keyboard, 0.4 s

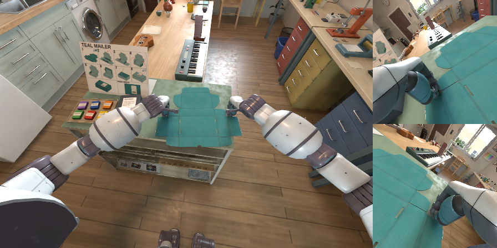R 263 684 555, 0 100 9, 2 -9 100, 0, tips 20 55 151, 30 64 154, 7 62 153. L -122 684 559, 0 100 9, -1 9 -100, 0, tips 19 -48 151, 29 -63 154, 6 -62 154. Base. Head 8 55. Camera 1503, 0 82 57, 100 0 0

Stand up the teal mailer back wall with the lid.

R> d45 s28 e5 L> d46 w5 e5 thumb 0 -3 0
